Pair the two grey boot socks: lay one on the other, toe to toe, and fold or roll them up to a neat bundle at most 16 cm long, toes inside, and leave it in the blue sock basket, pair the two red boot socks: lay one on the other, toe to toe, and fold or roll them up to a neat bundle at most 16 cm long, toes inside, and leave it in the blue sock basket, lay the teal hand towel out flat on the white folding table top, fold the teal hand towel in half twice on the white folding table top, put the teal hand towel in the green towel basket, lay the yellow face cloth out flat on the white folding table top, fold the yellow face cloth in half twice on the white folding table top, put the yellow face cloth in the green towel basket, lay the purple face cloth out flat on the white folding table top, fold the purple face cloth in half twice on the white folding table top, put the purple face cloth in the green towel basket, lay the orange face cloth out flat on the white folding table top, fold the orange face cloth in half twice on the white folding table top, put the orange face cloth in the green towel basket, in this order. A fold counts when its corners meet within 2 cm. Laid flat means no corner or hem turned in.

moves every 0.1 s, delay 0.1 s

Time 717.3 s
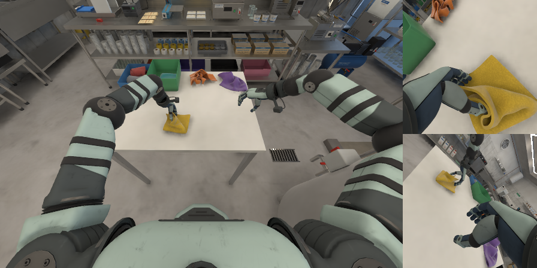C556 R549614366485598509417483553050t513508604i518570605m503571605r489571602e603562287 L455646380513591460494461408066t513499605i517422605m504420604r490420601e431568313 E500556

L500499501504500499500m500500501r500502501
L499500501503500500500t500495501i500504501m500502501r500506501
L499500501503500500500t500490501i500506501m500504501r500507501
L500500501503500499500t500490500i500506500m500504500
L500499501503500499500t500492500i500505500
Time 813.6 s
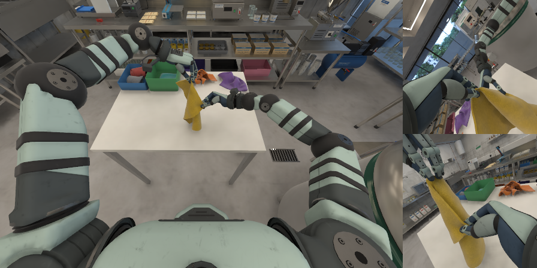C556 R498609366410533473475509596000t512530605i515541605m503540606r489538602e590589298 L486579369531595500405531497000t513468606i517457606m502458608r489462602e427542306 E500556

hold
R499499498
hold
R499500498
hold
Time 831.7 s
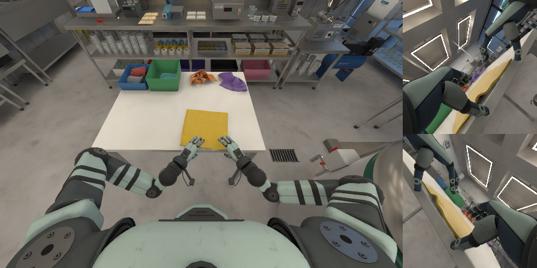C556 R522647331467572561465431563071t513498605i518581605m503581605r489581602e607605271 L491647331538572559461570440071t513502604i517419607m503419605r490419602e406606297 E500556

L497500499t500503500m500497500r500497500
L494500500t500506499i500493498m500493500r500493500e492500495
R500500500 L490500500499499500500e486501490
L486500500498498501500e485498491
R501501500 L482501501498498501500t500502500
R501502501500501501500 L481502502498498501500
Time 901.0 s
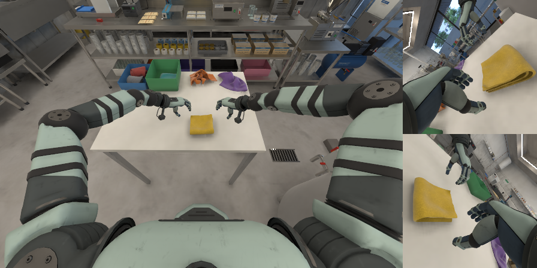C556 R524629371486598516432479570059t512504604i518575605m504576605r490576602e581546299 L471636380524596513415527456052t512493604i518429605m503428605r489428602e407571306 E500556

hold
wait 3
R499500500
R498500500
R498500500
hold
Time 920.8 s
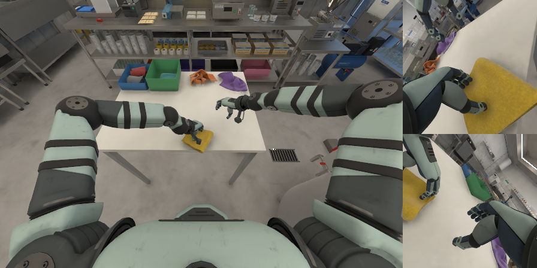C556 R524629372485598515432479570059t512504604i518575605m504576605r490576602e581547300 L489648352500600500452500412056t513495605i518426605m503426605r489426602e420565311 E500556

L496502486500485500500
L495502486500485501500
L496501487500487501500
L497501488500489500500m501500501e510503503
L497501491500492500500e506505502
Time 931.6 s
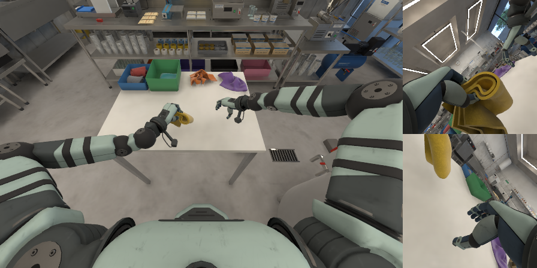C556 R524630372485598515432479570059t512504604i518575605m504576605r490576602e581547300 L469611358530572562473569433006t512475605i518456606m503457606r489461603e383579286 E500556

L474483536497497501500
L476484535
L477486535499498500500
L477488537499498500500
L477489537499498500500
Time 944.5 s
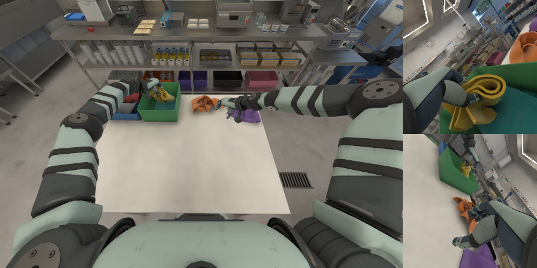C556 R524629371485598515432479570059t512504604i518575605m504576605r490576602e581547299 L439627410531591527459538417006t512476605i517457606m502458606r489462602e412577308 E500556

L504499495e500504499
hold
L500500498499500500500
hold
hold
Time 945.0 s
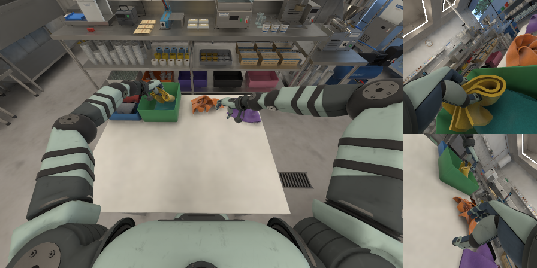C556 R524629371485598515432479570059t512504604i518575605m504576605r490576602e581547299 L441627408531592526459538417006t512476605i517457606m502458606r489462602e409577307 E500556

hold
hold
L501497498t502475492i499514494m502507497
L500494499t502478493i499512495m502506497
L499490500t501480495i499511496r500501499
L499486501499500500500t501482495i499511496m501505498
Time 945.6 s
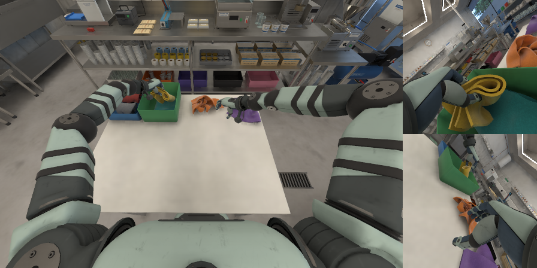C556 R524629371485598515432479570059t512504604i518575605m504576605r490576602e581547299 L441626409531592526459537417007t512476605i516457606m503458606r489462602e410576307 E500556

L498483502498500500500t501483495i501510496
L497483503498499500500t501483496r501501500
L496483503499498501500t501484496
L494485503498497501500
L492485504498496500500t501485496i500510496m501505497
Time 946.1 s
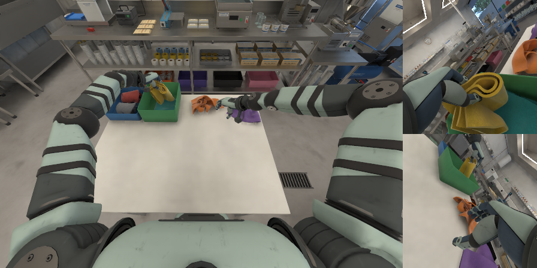C556 R524629371485598515432479570059t512504604i518575605m504576605r490576602e581547299 L439618411530592524460535415007t513477606i517456606m503458607r490462602e413572309 E500556

L492488504498496500500
L494491502
L497494500500498501500i498509497
hold
L500498497m500505498
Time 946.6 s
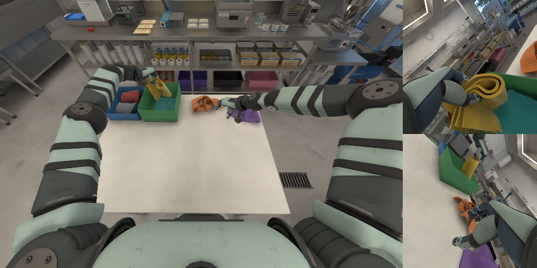C556 R524629371485598515432479570059t512504604i518575605m504576605r490576602e581547299 L436613413528593523464533413008t513477606i519456606m504458606r490462602e419570311 E500556

hold
hold
hold
hold
hold
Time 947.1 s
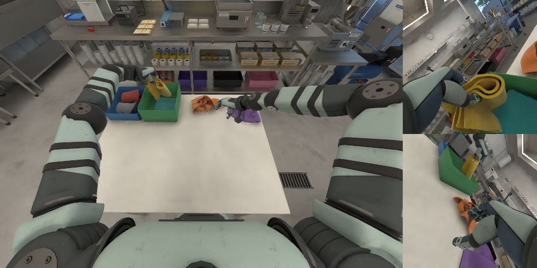C556 R524629371485598515432479570059t512504604i518575605m504576605r490576602e581547299 L435613414528593523464533413008t513477606i518457606m503458606r490462602e419570311 E500556

L501500496
hold
hold
L500499497
hold
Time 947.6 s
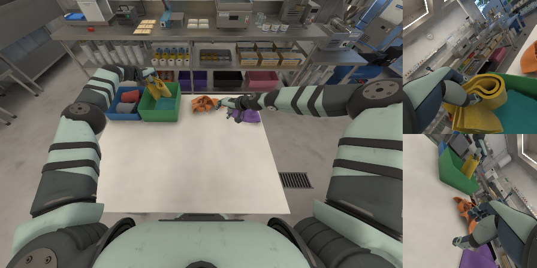C556 R524629371485598515432479570059t512504604i518575605m504576605r490576602e581547299 L436614413528593523464533413008t513477606i518457606m503458606r490462602e418570310 E500556

hold
hold
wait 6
L498499496
L496499496501500499500
L492501496503499499500
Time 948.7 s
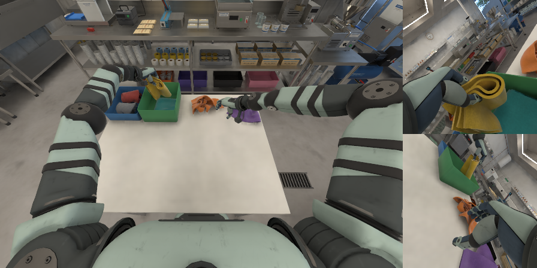C556 R524629371485598515432479570059t512504604i518575605m504576605r490576602e581547299 L435614413528593523464533413008t513477606i518457606m503458606r490462602e418570310 E500556

L488503496505498499500
L487504496506498499500
L487505497506498499500
L490508499505498499500
L492511500505498499500
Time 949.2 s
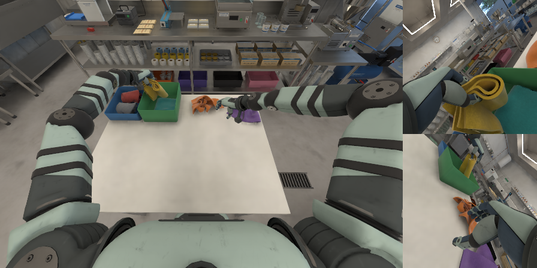C556 R524629371485598515432479570059t512504604i518575605m504576605r490576602e581547299 L430616413529590532467540415008t513477606i518457606m503458607r490462602e410572307 E500556

L496514500
L499515499502499500500
L504512498501500500500
L508508497501501500500
L513505497500502500500
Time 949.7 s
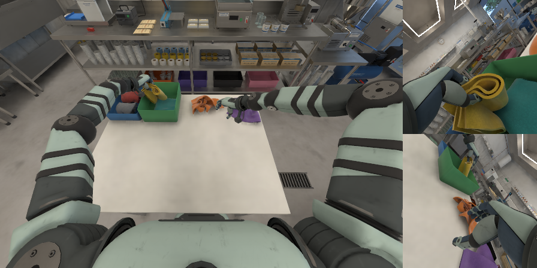C556 R524629371485598515432479570059t512504604i518575605m504576605r490576602e581547299 L427623414529589537469545416008t513477606i518457606m503458607r490462602e409578306 E500556

L516503496499503500500
L517501495499503500500
L517500494499503500500
L517501493
L516501493499502500500
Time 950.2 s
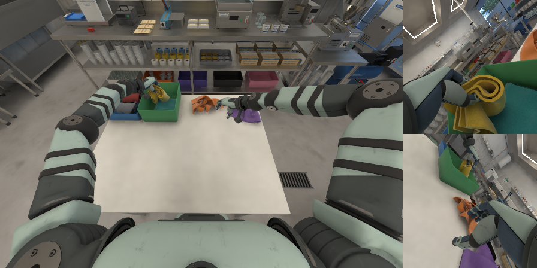C556 R524629371485598515432479570059t512504604i518575605m504576605r490576602e581547299 L435625413530589534465543417008t513477606i518457606m503458607r490462602e410578307 E500556

L513501493499502500500
L511501493499502500500
L508501494e501505501
L505499496500501500500
hold
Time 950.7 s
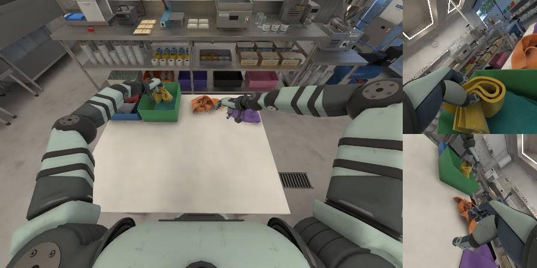C556 R524629371485598515432479570059t512504604i518575605m504576605r490576602e581546299 L442626410531590532462542417008t513477606i518457606m503458607r490462602e409578306 E500556

L501498498
hold
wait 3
L500499499
L500498500
hold
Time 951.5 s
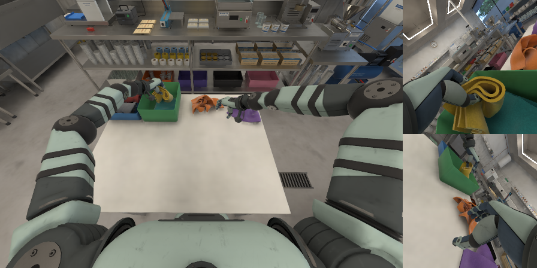C556 R524629371485598515432479570059t512504604i518575605m504576605r490576602e581546299 L442626410531590531462542418008t513477606i518457606m503458607r490462602e409578306 E500556

hold
hold
L500497498
L500494499500499501500
L499490500499499501500
L498487500498499501500
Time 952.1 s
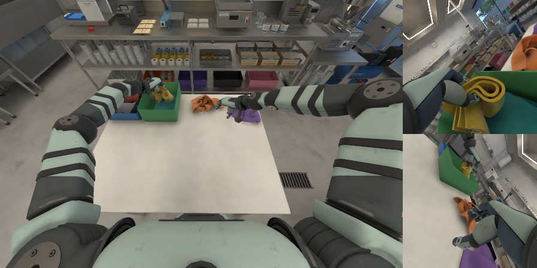C556 R524629371485598515432479570059t512504604i518575605m504576605r490576602e581546299 L442624411531590531462542418008t513477606i518457606m503458607r490462602e409577307 E500556

L495484501497498501500
L494484502497498500500
L493486503497497500500
L491489503496496501500
L488489503496496501500
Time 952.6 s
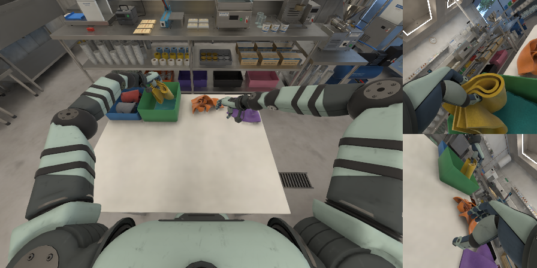C556 R524629371485598515432479570059t512504604i518575605m504576605r490576602e581546299 L439618412529591528465538414008t513477606i518457606m503458607r490462602e412573308 E500556

L487490502496496501500
L486493501496496501500
L487495500497496501500
L490497499498497500500
L494498498498498500500
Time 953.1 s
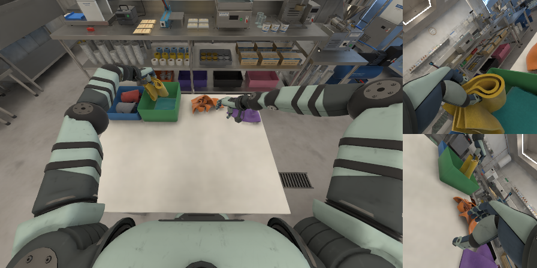C556 R524629371485598515432479570059t512504604i518575605m504576605r490576602e581546299 L432614415526594523470531410008t512478606i518457606m503458607r490462602e420571311 E500556

L498498497
hold
hold
hold
hold
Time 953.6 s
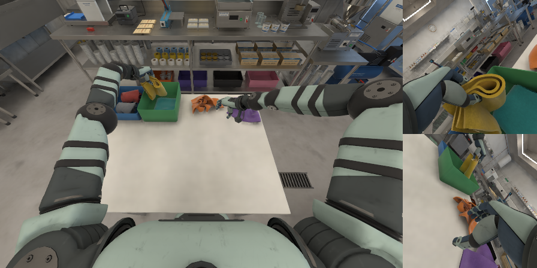C556 R524629371485598515432479570059t512504604i518575605m504576605r490576602e581546299 L430613415526594522472529409008t512478606i518457606m503458607r490462602e425572312 E500556

hold
hold
hold
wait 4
L501500494
L503500491500501500500
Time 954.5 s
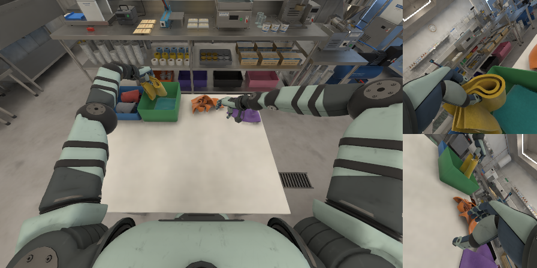C556 R524629371485598515432479570059t512504604i518575605m504576605r490576602e581546299 L430613415526594522472529409008t512478606i518457606m503458607r490462602e425572312 E500556

L505499486499502500500e475489492
L507499481498503500500e472489489
L508499478497504500500e474489490
L510501476497504500500e479492489
L511501476497504501500e481494490
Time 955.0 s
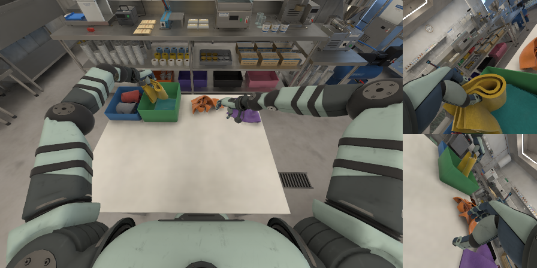C556 R524629371485598515432479570059t512504604i518575605m504576605r490576602e581547299 L433615409526595519468527409008t512478606i518457606m503458606r490462602e412567308 E500556

L510502476497504501500
L509502477497504500500
L509503476497504500500
L509502476498505500500t501484496
L508503476498504500500
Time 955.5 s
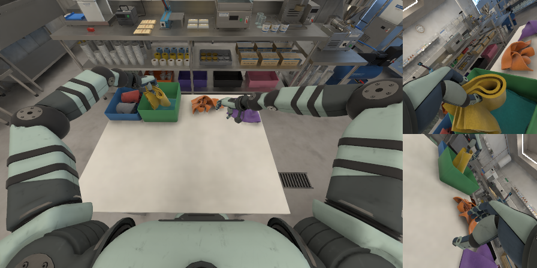C556 R524629371485598515432479570059t512504604i518575605m504576605r490576602e581547299 L438616397527596512462522410008t513478606i518457606m503458606r490462602e401564301 E500556

L507503476
L506502477499501500500
L503501478499500500500
L501500480499499500500
L500500485
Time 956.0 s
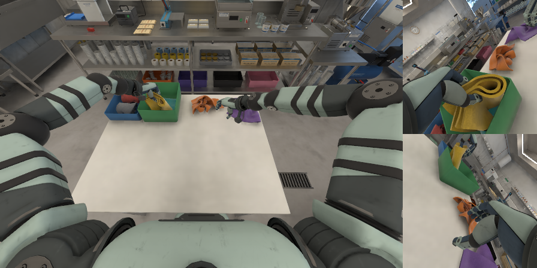C556 R524629371485598515432479570059t512504604i518575605m504576605r490576602e581547300 L441618385527596509459520411008t513478606i518458606m503458606r490462602e393564295 E500556

L500499491500499500500
L500499495
hold
hold
L501499499
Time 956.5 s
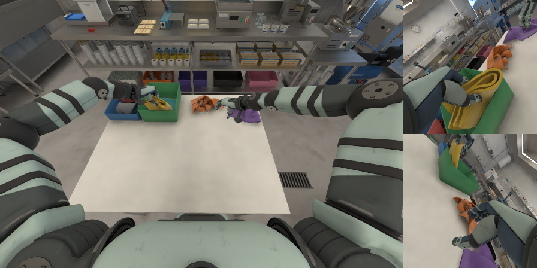C556 R524629372485598515432479570059t512504604i518575605m504576605r490576602e581547300 L441618381527596510460520411008t513478606i518458606m503458606r490462602e390563292 E500556

hold
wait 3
L500501499499499501500
L500503499
L499505499498498501500
L497508499497498501500
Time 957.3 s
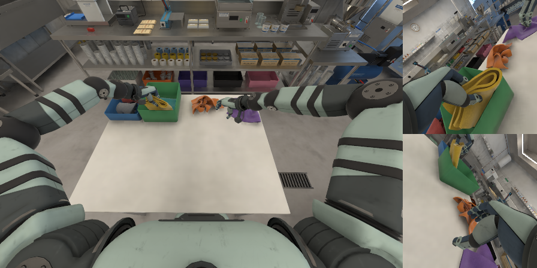C556 R524629371485598515432479570059t512504604i518575605m504576605r490576602e581547300 L441619381526596509461519410008t513478606i518458606m503458606r490462602e390563292 E500556

L497509501496497501500
L498510503495497501500
L500510507495497501500
L500509509495497501500
L501509510495497501500
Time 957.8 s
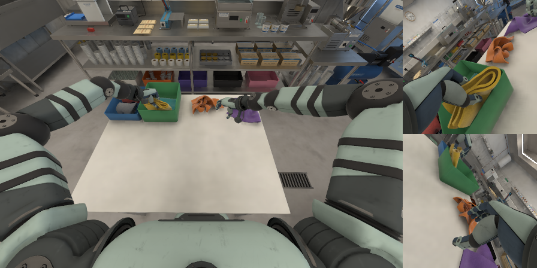C556 R524629372485598515432479570059t512504604i518575605m504576605r490576602e581547300 L439624384524597502465511407008t512478606i518458606m503458606r490462602e393564296 E500556

L501508511495497501500
L501508511496497500500
L501508510497497500500
L500508510497497501500
L500507510497498501500
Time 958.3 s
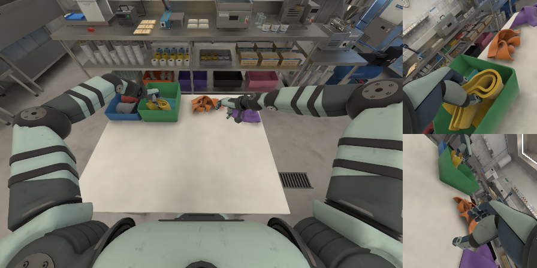C556 R524629371485598515432479570059t512504604i518575605m504576605r490576602e581547299 L439629389524597496470503405008t512478606i518458605m503459606r490462602e402565302 E500556

L501507508498498500500
L501507507498498500500
L500504505
L500501502499499500500
hold
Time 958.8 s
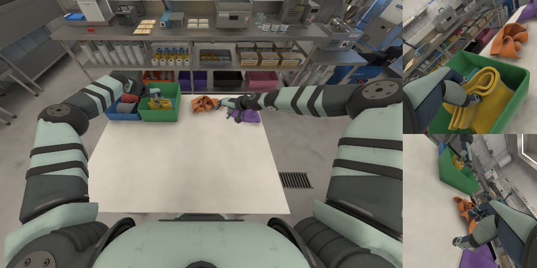C556 R524629371485598515432479570059t512504604i518575605m504576605r490576602e581547299 L439633394524597493473499404008t512479606i518458605m503459606r490462602e409568307 E500556

hold
hold
L501501500
L501502501
L500504503499499500500
L499505504498498500500
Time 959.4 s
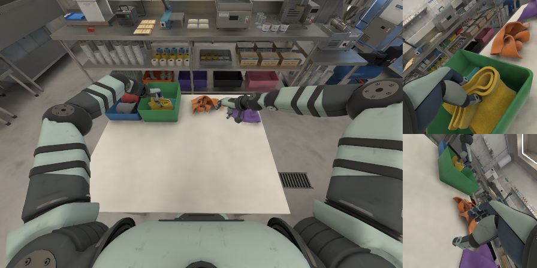C556 R524629371485598515432479570059t512504604i518575605m504576605r490576602e581547299 L440634395524597492474499404008t512479606i518458605m503459606r490462602e411568307 E500556

L500506506
L501507507498499500500
L501508506498498500500
L501508506
L499509505499498500500
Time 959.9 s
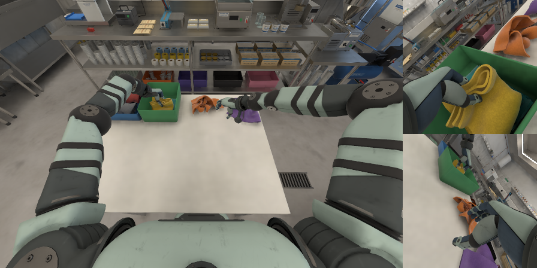C556 R524629371485598515432479570059t512504604i518575605m504576605r490576602e581547299 L439638399524596490477496403008t512479606i518458605m503458606r490462602e420573311 E500556

L500506503e532521507
L501504501499499501500e525518504
L501503499e515513501
hold
hold
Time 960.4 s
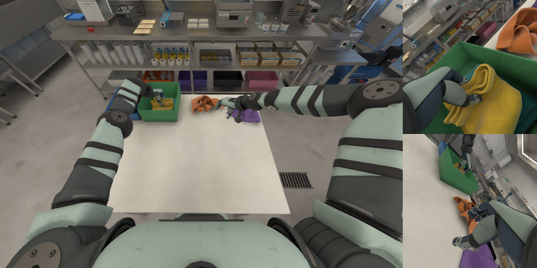C556 R524629371485598515432479570059t512504604i518575605m504576605r490576602e581547299 L439640402523597488478494403008t512479606i518458605m503458606r490462602e432580313 E500556

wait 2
Lr500501499
Lt501487497i500502499m500499499r499496500
Lt501494498i500493500m500491499r499491500
Lt501499498i500487500m500490498r499485500
Li499486500m500488499r500488500
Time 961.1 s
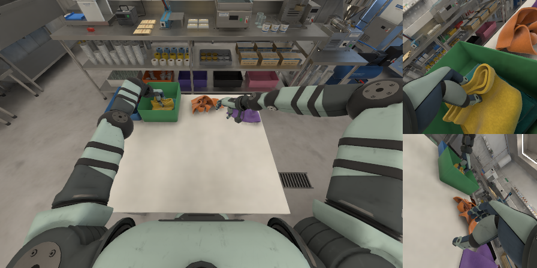C556 R524629371485598515432479570059t512504604i518575605m504576605r490576602e581547299 L439640402524597489478494403010t512478606i518456606m503455606r489458602e432581313 E500556

Lt501501499i499489498m501489499r501491499
Lm500494500r501494500
Li500499499m500498500
Li501501500m500501500
Lt500496500i500499501m500499500r500502500
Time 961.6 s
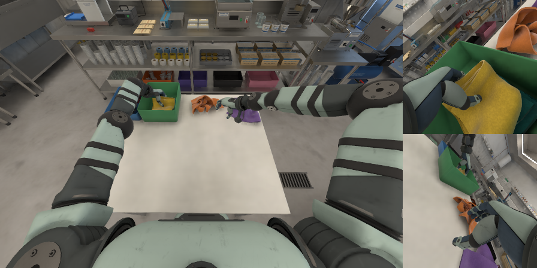C556 R524629371485598515432479570059t512504604i518575605m504576605r490576602e581547299 L439641402523597489478494403024t513478604i517441605m503442605r490443602e432581313 E500556

Lt500492499i500501500m500501500
hold
Lt500494499
Li500502500m500501500r500501500
hold
Lt500499500i500501500r500501500
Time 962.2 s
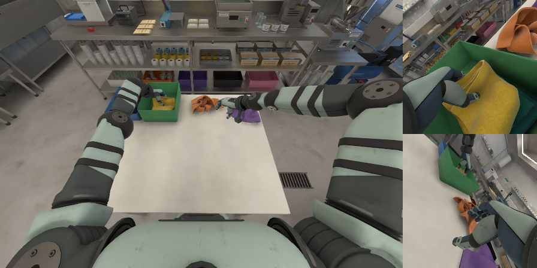C556 R524629371485598515432479570059t512504604i518575605m504576605r490576602e581547299 L439641402523597489478494403016t513471603i517443605m503443605r490446602e432581313 E500556

Lt500500501r500502500
Lt500501500
hold
Lr500501500
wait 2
Lt500501500i500499500
Lt500504501i500497501m500498501r500497501
L500498496t499517503i500486502m500486502r500485503
L500497496t500529502i500475501m500474501r500473501e496497501
Lt500531499i500474499m500476500r500475500e492495498
L500497496t501527496m500481499r500483499
